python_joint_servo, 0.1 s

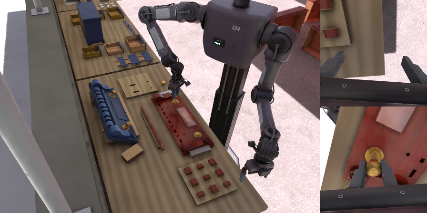R joints 24 78 -96 127 -26 -46 -159, 143 -261 73, 0 0 -100, 100 -1 0, 27. L joints 0 -1 29 94 -18 -94 39, 416 379 98, 0 0 -100, -77 64 0, 110. Torso joints 945. Base. Camera 1194 425 1137, -58 -45 -68, -62 79 1
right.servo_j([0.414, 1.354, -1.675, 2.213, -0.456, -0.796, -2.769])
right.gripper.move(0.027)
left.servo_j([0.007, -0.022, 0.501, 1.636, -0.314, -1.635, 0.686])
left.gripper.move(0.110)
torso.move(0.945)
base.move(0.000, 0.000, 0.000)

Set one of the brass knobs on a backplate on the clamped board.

right.servo_j([0.429, 1.326, -1.699, 2.187, -0.444, -0.795, -2.774])
right.gripper.move(0.000)
left.servo_j([0.005, -0.023, 0.502, 1.637, -0.315, -1.634, 0.685])
